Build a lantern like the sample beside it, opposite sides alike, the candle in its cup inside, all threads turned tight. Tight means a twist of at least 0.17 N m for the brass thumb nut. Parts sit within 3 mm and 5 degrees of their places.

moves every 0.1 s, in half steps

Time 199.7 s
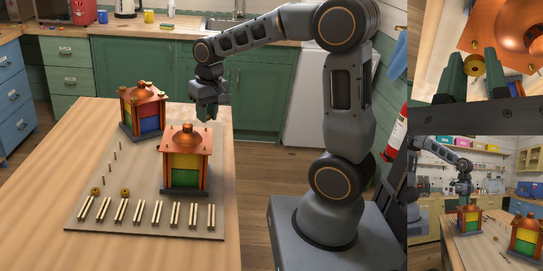C531 R511614459500600501417500444024e571534407

hold
hold
R500516500
R500532500
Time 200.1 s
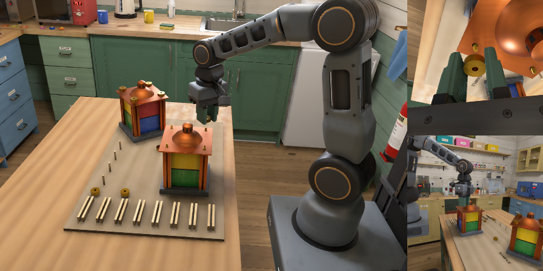C531 R511616458500600501417501444024e570534407

R500530500
R499520498
R499514498
R500512500
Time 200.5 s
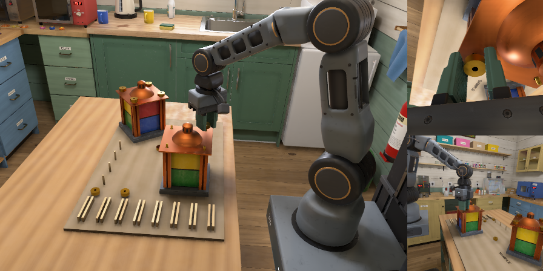C531 R511621458500600501417501444024e569535409

hold
hold
hold
R500502500
R500506500
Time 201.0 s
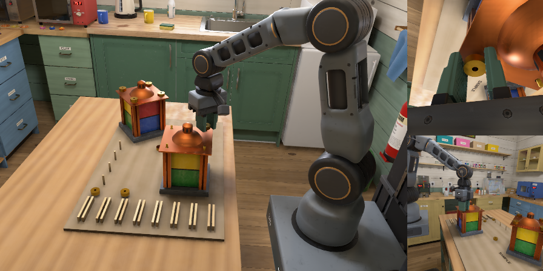C531 R511622458500600501417500444024e568535409

hold
R500500500500508500500
R500500500500548500500
R500500500500592500500
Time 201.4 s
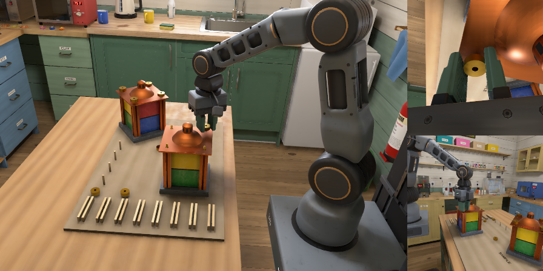C531 R511622458500600501405500468024e568535409

R500500500500612500500
R500500500500614500500
R500502500500616500500
R500502500500614500500
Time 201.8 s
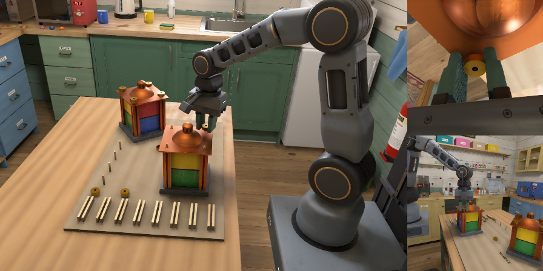C531 R511622458500600501414499551024e568535409

R500502500500616500500
R500502500500618500500
R500502500500616500500
R500500500500616500500
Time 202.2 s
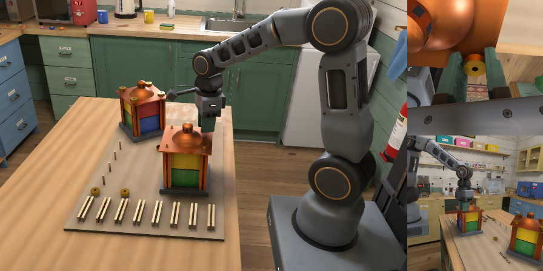C531 R511622458500600501486499599024e568535409

R500500500500616500500
R500502500500614500500
R500502500500614500500
R500502500500616500500
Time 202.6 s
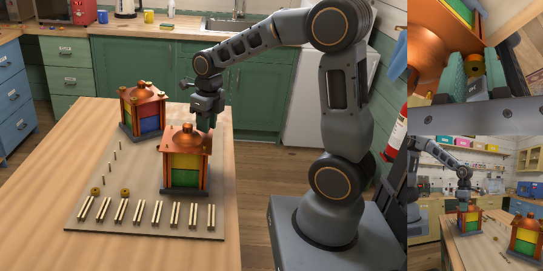C531 R511622458500600501566499575024e568535409

R500500500500616500500
R500500500500616500500
R500500500500616500500
R500500500500616500500
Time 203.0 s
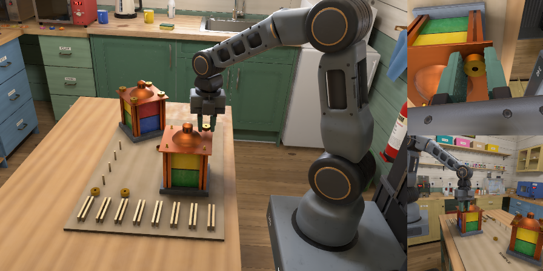C531 R511622458500600501600500496024e568535409

R500502500500616500500
R500502500500616500500
R500500500500616500500
R500500500500616500500
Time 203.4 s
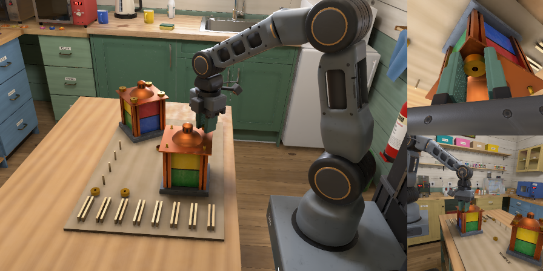C531 R511622458500600501561500420024e568535409

R500500500500614500500
R500500500500616500500
R500502500500616500500
R500502500500608500500
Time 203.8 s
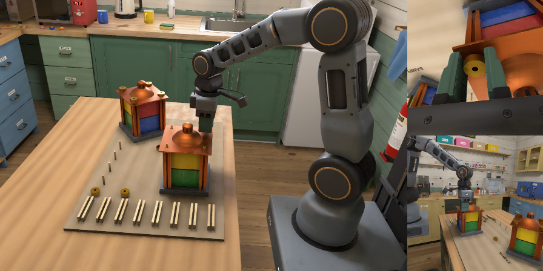C531 R511622458500600501478501402024e568535409

R500500500500566500500
R500500500500524500500
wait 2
R500502500500500500510
R500502500500500500504
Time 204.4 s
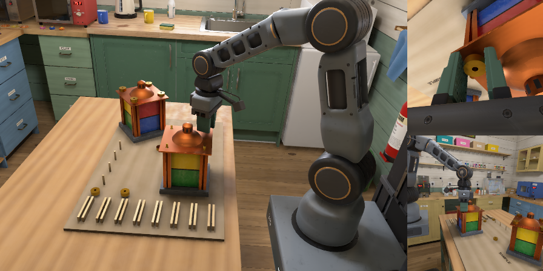C531 R511622458500600501459501409024e568535409

hold
hold
hold
hold
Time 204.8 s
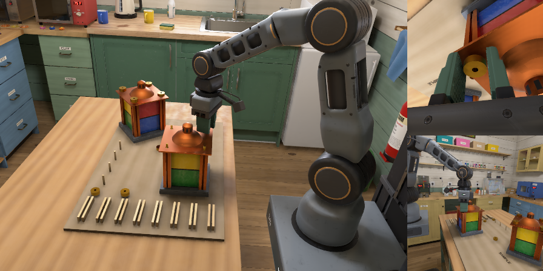C531 R511622458500600501459501409028e568535409

R500498500500492500500
R500498500500450500500
R500498500500408500500
R500498500500390500500
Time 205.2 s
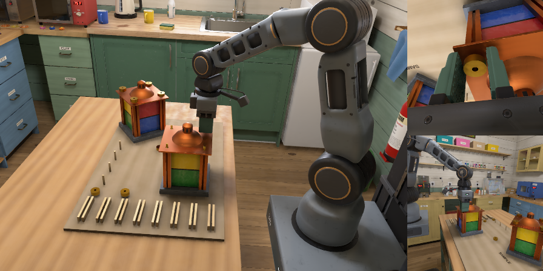C531 R511622458500600501504501400028e568535409

R500498500500384500500
R500500500500382500500
R500500500500384500500
R500500500500384500500
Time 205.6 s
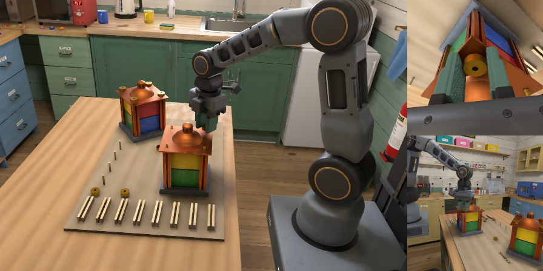C531 R511622458500600501580500440028e568535409

R500500500500384500500
R500500500500384500500
R500500500500386500500
R500500500500384500500
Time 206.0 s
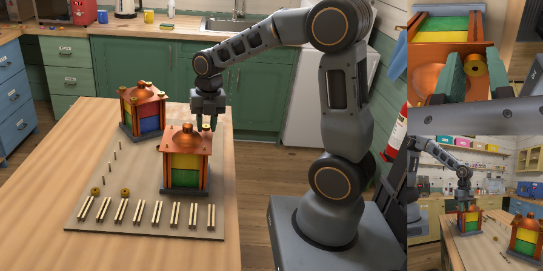C531 R511622458500600501597500523028e568535409

R500500500500384500500
R500500500500384500500
R500500500500386500500
R500500500500384500500
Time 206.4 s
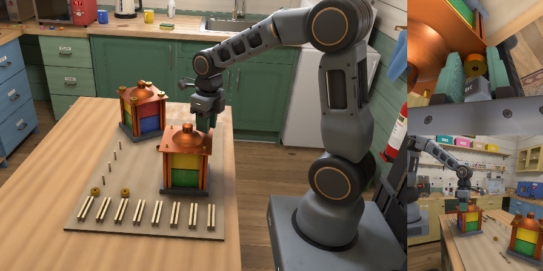C531 R511622458500600501544499590028e568535409

R500500500500384500500
R500500500500382500500
R501500502500384500500
R501500502500386500500
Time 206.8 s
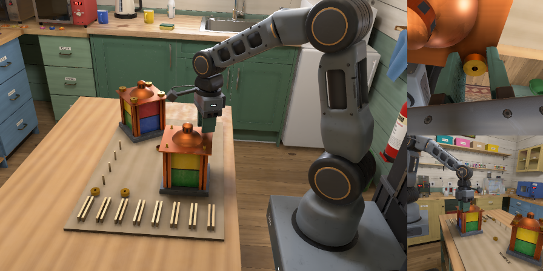C531 R511622459500600501458499591028e568535409

R500500500500384500500
R499500498500384500500
R500500500500384500500
R500500500500384500500
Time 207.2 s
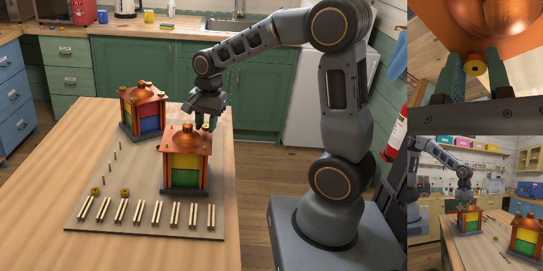C531 R511622458500600500403500525028e568535409

R500500500500384500500
R500500500500384500500
R500500500500394500472
R500500500500434500500
